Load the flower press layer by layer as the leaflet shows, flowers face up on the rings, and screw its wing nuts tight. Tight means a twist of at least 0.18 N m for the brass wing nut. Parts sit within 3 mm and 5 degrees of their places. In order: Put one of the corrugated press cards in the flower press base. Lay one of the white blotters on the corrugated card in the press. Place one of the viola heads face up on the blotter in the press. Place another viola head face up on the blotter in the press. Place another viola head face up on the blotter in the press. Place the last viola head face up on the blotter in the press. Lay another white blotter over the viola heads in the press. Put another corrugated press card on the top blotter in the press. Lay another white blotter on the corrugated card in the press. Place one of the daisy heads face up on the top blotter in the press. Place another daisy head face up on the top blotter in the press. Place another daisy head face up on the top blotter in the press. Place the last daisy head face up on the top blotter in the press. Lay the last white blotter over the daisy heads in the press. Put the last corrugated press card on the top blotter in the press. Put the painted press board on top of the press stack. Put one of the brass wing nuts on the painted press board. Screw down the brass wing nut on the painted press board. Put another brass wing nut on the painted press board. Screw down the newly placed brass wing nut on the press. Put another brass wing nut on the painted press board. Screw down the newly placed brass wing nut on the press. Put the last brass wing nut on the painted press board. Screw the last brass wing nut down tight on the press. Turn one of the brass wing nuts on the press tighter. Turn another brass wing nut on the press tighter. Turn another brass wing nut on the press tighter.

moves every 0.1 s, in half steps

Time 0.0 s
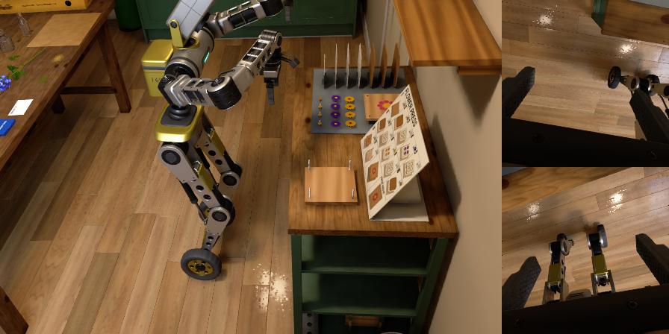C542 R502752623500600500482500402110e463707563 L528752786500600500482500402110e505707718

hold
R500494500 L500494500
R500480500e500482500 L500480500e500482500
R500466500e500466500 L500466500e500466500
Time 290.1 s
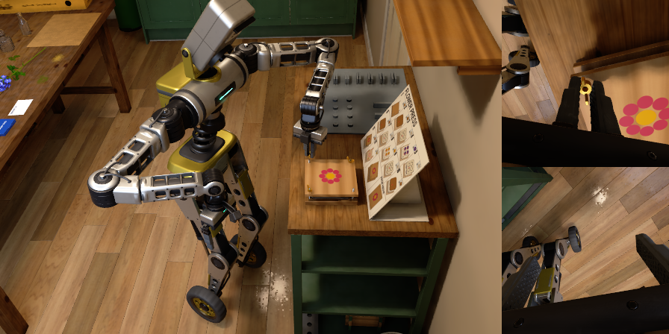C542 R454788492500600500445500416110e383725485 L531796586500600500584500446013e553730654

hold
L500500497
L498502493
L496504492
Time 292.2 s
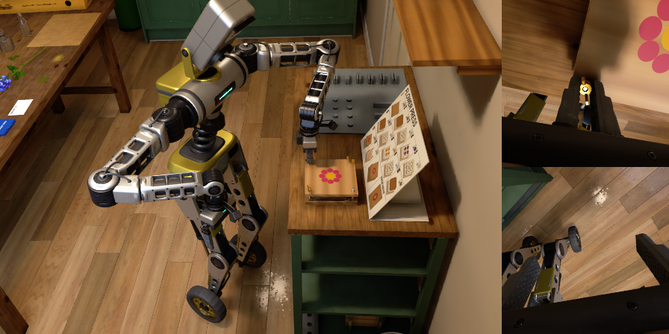C542 R454788492500600500445500416110e383725485 L530800583500600500482500402013e553729650

L499504502500616500500e501488498
L500504503500614500500
L500504503503614500500
L500504503503614500500
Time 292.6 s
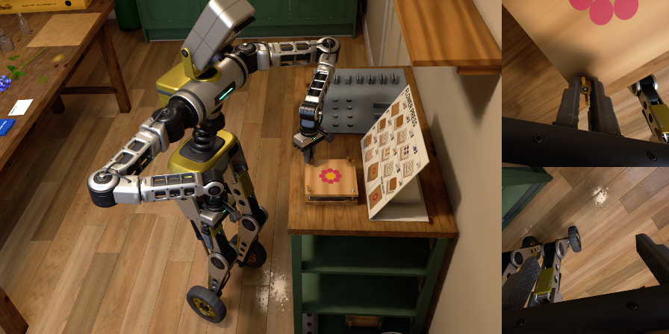C542 R454788492500600500445500416110e383725485 L530800583500600500414500448013e553727649

L500504503500614500500e500490494
L500504503500614500500
L500504503501616498500
L500502503501616498500
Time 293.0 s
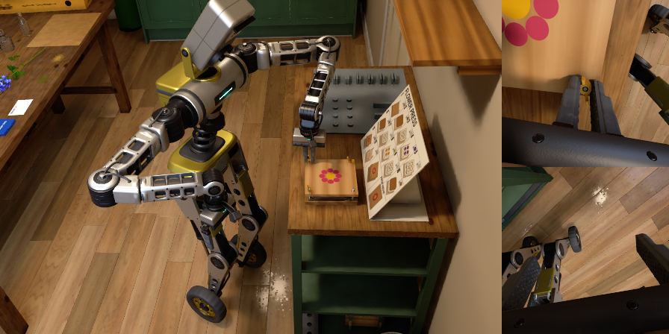C542 R454788492500600500445500416110e383725485 L530800583500600499402500519013e553725649

L500502503501614498500e503490497
L502502501501614498500
L503502503501614498500
L503502503500614500500e500488500
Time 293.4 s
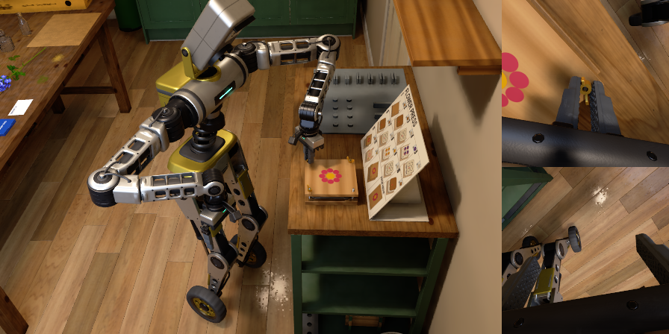C542 R454788492500600500445500416110e383725485 L530800583500600500450500587013e554724648

L502502501500614500500
L502502501501614498500
L502502501501612498500
L502502501500614500500e500488497
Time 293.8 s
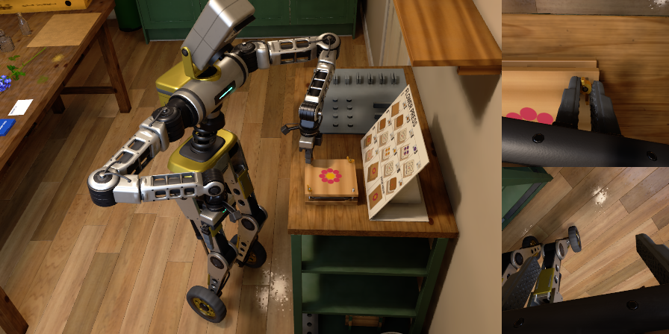C542 R454788492500600500445500416110e383724485 L530800583500600500532500595013e554722647

L502502501500614500500
L502502501500614500500
L502500501500614500500
L502500501500614500500
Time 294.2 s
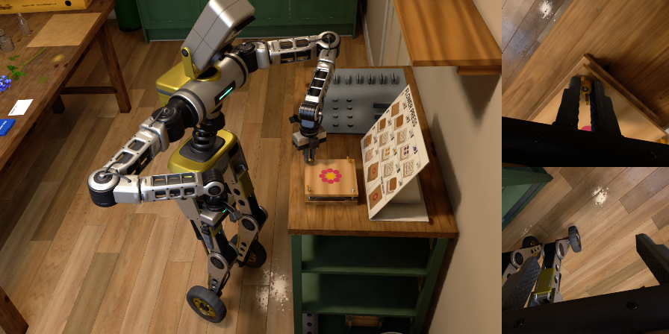C542 R454788492500600500445500416110e383725485 L530800583500600500596500529013e554720647

L502500501500604500500e498492493
L500500500500566500500
hold
L500500500500504500500
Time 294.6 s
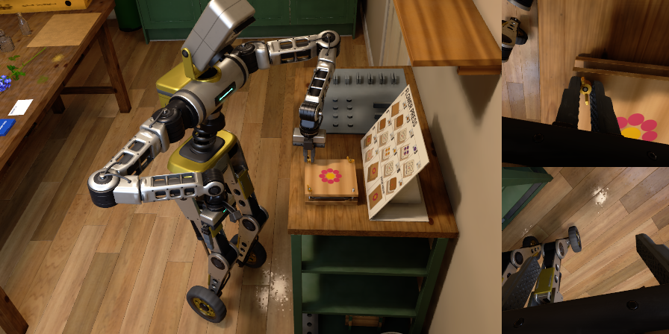C542 R454788492500600500445500416110e383725485 L530800583500600500598500479013e553719647

hold
hold
L500500500500500500527
hold
hold
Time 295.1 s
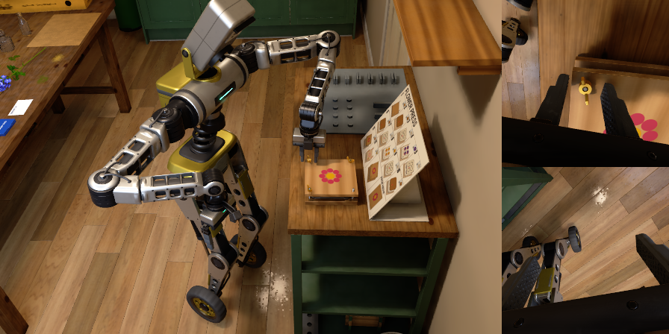C542 R454788492500600500445500416110e383725485 L530800583500600500598500479040e553719647

hold
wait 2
L500500500500492500500
L500500500500452500500
L500500500500412500500
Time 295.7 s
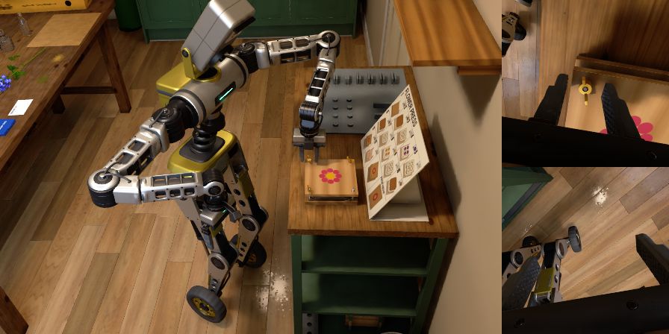C542 R454788492500600500445500416110e383725485 L530800583500600500599500485040e553720647

L500500500500392500500e500502500
L501500498500388500500
L501500498500388500500
L500502500500388500500
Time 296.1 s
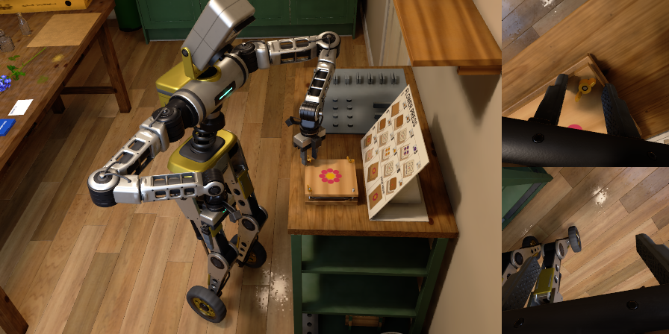C542 R454788492500600500445500416110e383725485 L530800583500600500580500560040e554721647

L500500500501388498500e500504497
L500500500501388498500
L500500500500386500500
L500500500500386500500
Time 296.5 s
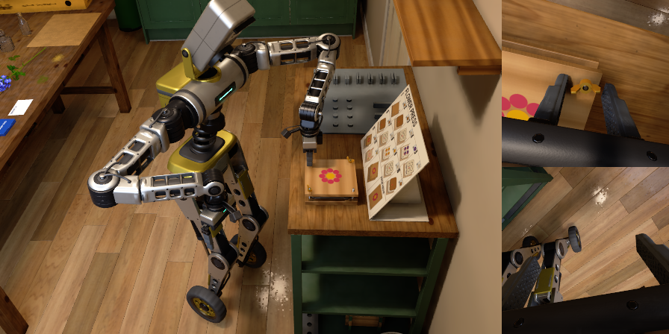C542 R454788492500600500445500416110e383725485 L530800583500600500497500600040e554723648

L499500502500388500500e500502500
L500500500500388500500
L500500500500388500500
L500502500500388500500
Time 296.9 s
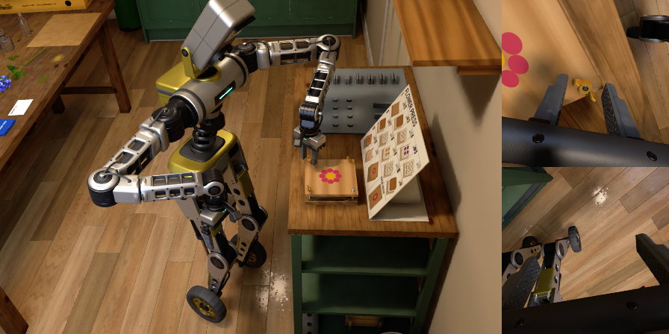C542 R454788492500600500445500416110e383725485 L530800583500600500424500565040e554724648

L500500500500388500500e500506503
L500500500500386500500
L500500500500386500500
L500500500500388500500e500506503
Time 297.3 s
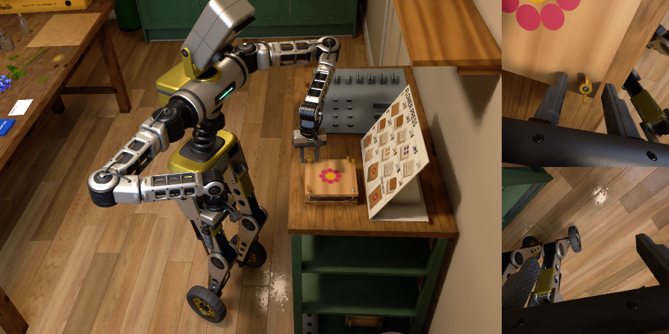C542 R454788492500600500445500416110e383725485 L530800583500600500401500486040e553726649

L500500500500388500500
L498500499500388500500
L500500500500388500500e498508499
L500500500500388500500
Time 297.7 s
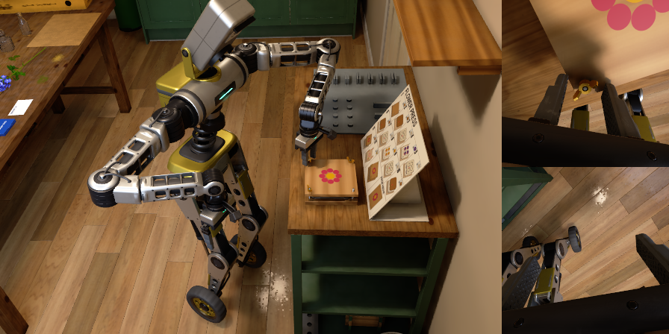C542 R454788492500600500445500416110e383725485 L530800583500600500444500417040e553728649

L500500500500388500500
L500500500500388500500e500508506
L500500500500388500500
L500500500500388500500
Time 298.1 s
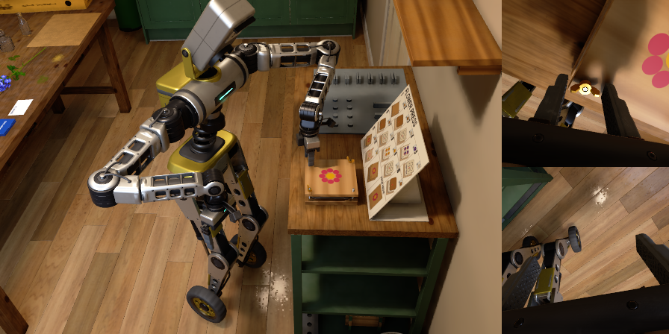C542 R454788492500600500445500416110e383725485 L530800583500600500525500403040e553730650

L500500500500386500500e499508502
L500500500500394500500
L500500500500434500500
hold
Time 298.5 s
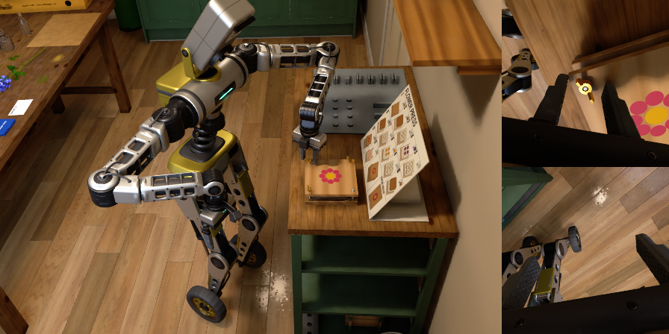C542 R454788492500600500445500416110e383725485 L530800583500600500581500442040e553732650

hold
hold
L500500500500500500460
hold
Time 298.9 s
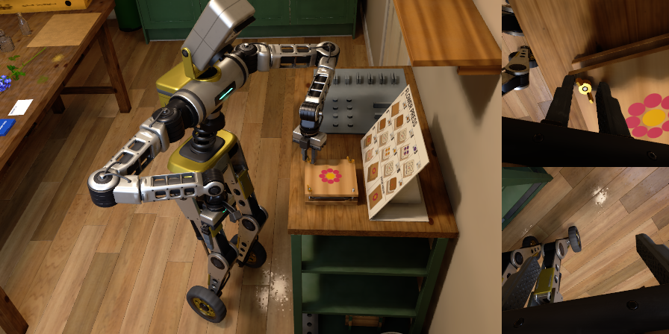C542 R454788492500600500445500416110e383725485 L530800583500600500582500443014e553732650

hold
hold
L500500500500526500500
L500500500500570500500
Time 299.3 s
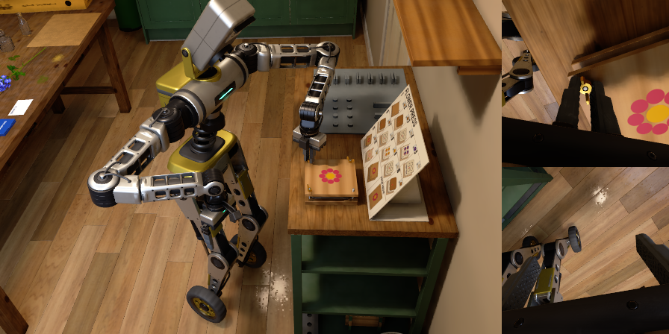C542 R454788492500600500445500416110e383725485 L530800583500600500573500432013e553732650

L500500500500600500500e501486493
L500500500500610500500
L500500500500612500500
L500500500500614500500
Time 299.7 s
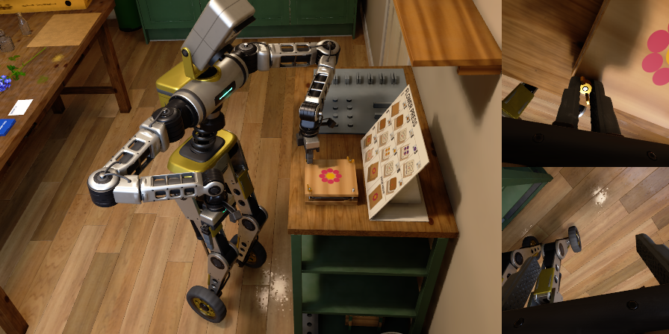C542 R454788492500600500445500416110e383725485 L530800583500600500500500400013e553730650

L500500500500614500500e501488496
L500500500500612500500
L500500500500612500500
L500500500500614500500e501488498
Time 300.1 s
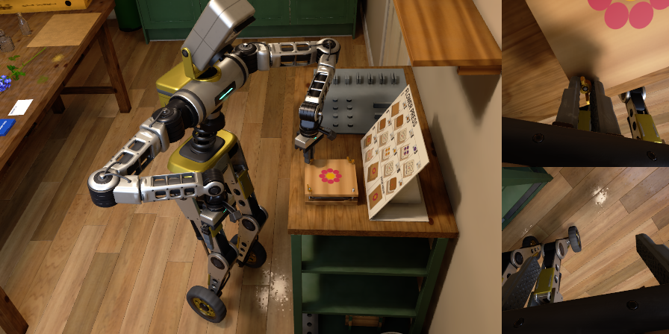C542 R454788492500600500445500416110e383725485 L530800583500600500425500433013e553728649

L500502500500614500500
L500502500500612500500
L500502500500612500500e501488498
L500502500500612500500
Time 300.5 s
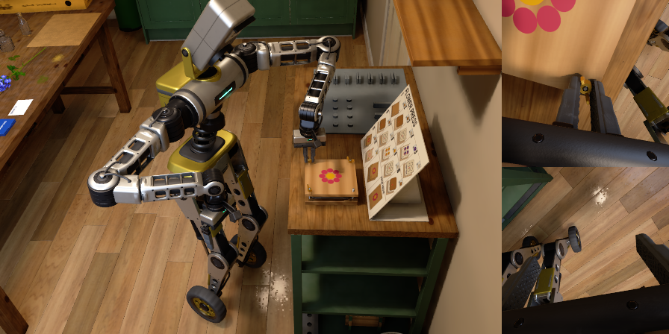C542 R454788492500600500445500416110e383725485 L530800583500600500401500511013e554725648

L500502500500612500500
L500502500500612500500
L500502500500614500500e500488497
L500502500500614500500
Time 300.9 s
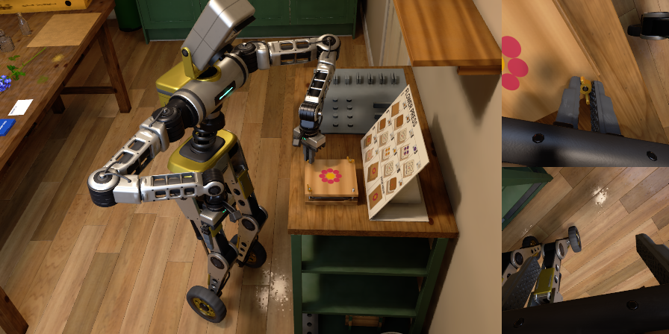C542 R454788492500600500445500416110e383725485 L530800583500600500434500575013e554724648

L500502500500612500500
L500502500500612500500
L500502500500612500500
L500502500500612500500e500488494
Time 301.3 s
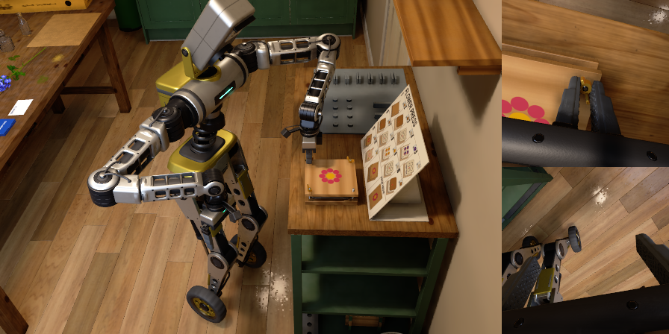C542 R454788492500600500445500416110e383725485 L530800583500600500522500598013e554723648

L500502500500614500500
L500502500500614500500
L500502500500612500500
L500502500500612500500
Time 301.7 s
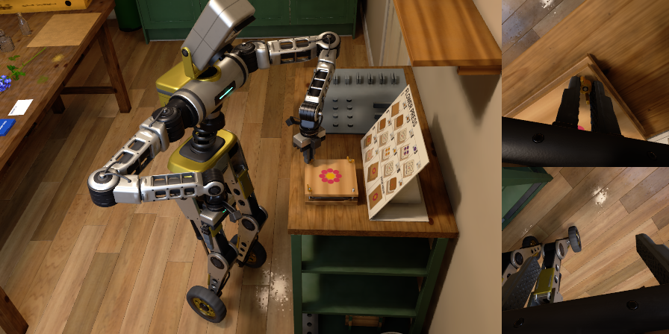C542 R454788492500600500445500416110e383725485 L530800583500600500588500548013e554721647

L500502500500612500500e500490494
L500502500500612500500
L500502500500588500500
L500502500500544500500
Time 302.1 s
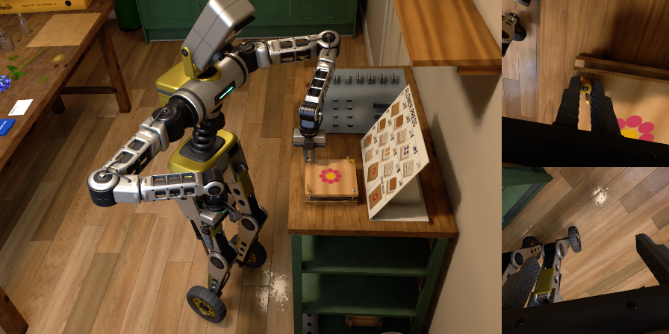C542 R454788492500600500445500416110e383724485 L530800583500600500599500484013e553719646

hold
hold
L500502500500500500527
hold
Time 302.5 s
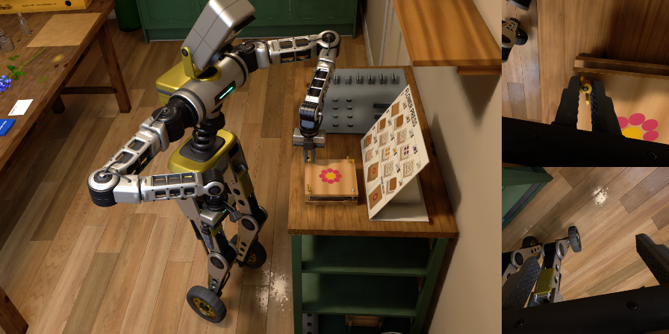C542 R454788492500600500445500416110e383724485 L530800583500600500598500478014e553719646

hold
hold
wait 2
L500500500500492500500
L500500500500452500500
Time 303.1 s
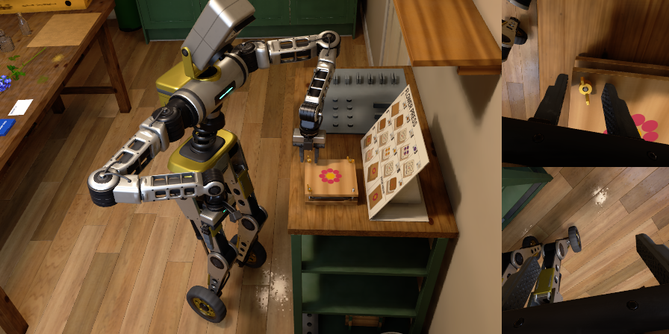C542 R454788492500600500445500416110e383724485 L530800583500600500598500481040e554719646

L500500500500410500500e500502503
L500500500500392500500
L500498500500388500500
L500500500500388500500
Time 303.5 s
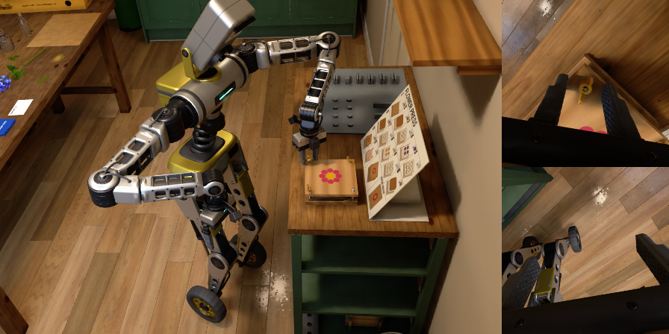C542 R454788492500600500445500416110e383725485 L530800583500600500585500552040e554721647

L500500500500388500500e500502500
L501500498500388500500
L498500499500388500500
L500500500500386500500
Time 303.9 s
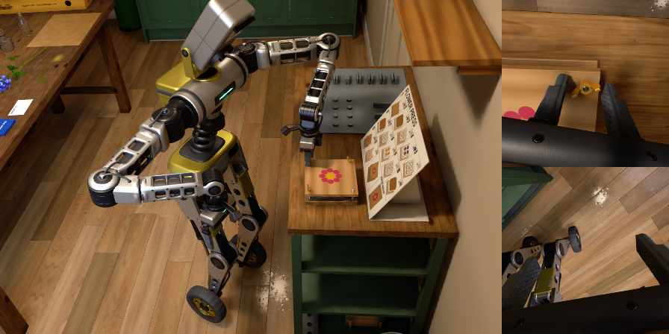C542 R454788492500600500445500416110e383725485 L530800583500600500529500596040e554722647

L500500500500386500500e500502500
L500500500500388500500
L500500500500388500500
L500500500500388500500
